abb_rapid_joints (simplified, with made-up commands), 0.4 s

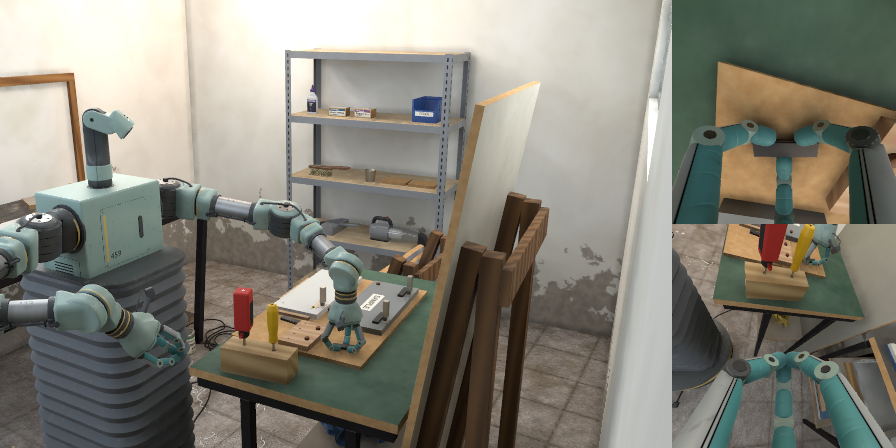R joints 80 73 -85 116 -80 55 -139, 457 -221 181, 22 71 -67, 92 -38 -9, 0, tips 0 -5 145, 5 7 148, -8 4 148. L joints 83 25 -104 52 -110 87 -130, 637 247 15, 0 0 -100, -68 -74 0, 25, tips 0 21 131, 17 -8 132, -18 -10 132. Torso joints 403. Base. Camera 1343 -1160 859, -44 85 -29, 88 47 1
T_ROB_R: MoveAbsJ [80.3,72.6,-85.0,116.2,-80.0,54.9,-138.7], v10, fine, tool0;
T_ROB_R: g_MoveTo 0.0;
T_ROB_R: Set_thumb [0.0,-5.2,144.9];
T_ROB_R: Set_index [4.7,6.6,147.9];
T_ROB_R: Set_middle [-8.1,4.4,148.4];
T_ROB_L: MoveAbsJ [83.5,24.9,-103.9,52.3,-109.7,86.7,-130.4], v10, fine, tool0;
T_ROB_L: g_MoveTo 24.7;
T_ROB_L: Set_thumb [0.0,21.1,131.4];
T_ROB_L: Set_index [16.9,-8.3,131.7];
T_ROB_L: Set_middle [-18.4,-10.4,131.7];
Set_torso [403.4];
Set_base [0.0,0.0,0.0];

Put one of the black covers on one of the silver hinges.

T_ROB_R: Set_thumb [0.0,-4.8,144.7];
T_ROB_R: Set_index [-0.2,2.3,145.1];
T_ROB_R: Set_middle [-1.1,2.7,145.1];
T_ROB_L: MoveAbsJ [85.7,27.8,-104.3,56.8,-110.1,88.2,-127.7], v50, fine, tool0;
T_ROB_L: g_MoveTo 9.8;
T_ROB_L: Set_thumb [0.0,20.4,131.0];
T_ROB_L: Set_index [13.4,-8.0,130.3];
T_ROB_L: Set_middle [-14.7,-8.7,129.8];
